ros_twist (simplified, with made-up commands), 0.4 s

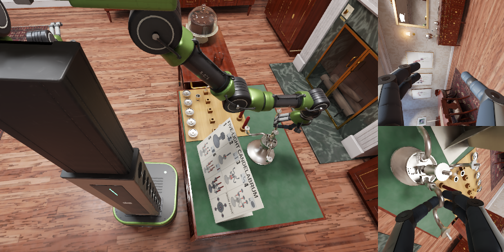R 164 -760 1007, 21 49 -85, 25 81 53, 5, tips 0 -11 144, 12 10 146, -12 11 146. L 501 325 1233, 95 24 -18, -17 -4 -98, 80, tips 0 49 146, 12 -48 147, -12 -48 147. Base. Camera -368 -304 1817, 53 -1 -85, 2 -100 2

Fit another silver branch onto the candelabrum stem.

right_twist: {linear: {x: -0.018, y: 0.007, z: -0.016}, angular: {x: 0.03, y: -0.07, z: -0.02}}
right_gripper: {position: 0.000}
right_thumb: {thumb_x: 0.000, thumb_y: 0.000, thumb_z: 0.000}
right_index: {index_x: 0.000, index_y: 0.000, index_z: 0.000}
right_middle: {middle_x: 0.000, middle_y: 0.000, middle_z: 0.000}
left_twist: {linear: {x: 0.000, y: 0.000, z: 0.000}, angular: {x: 0.00, y: 0.00, z: 0.00}}
left_gripper: {position: 0.080}
left_thumb: {thumb_x: 0.000, thumb_y: 0.000, thumb_z: 0.000}
left_index: {index_x: 0.000, index_y: 0.000, index_z: 0.000}
left_middle: {middle_x: 0.000, middle_y: 0.000, middle_z: 0.000}
cmd_vel: {linear: {x: 0.000, y: 0.000}, angular: {z: 0.000}}
